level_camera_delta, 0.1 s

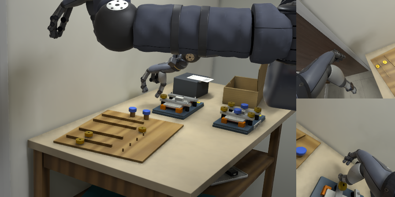R 44 512 1789, -18 98 10, -85 -21 48, 39, tips 18 20 125, 24 74 126, 6 74 126, -10 41 66, -21 39 59. L -164 221 1254, 0 100 0, 95 0 -30, 96, tips 15 12 123, 21 -106 124, 4 -106 125, -13 -107 122, -28 -104 102. Base. Camera 578, 2 29 96, 100 -6 0

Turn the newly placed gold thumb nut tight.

R512499526500500500498t498501500r500500499l500500500 L501500500 B500500500
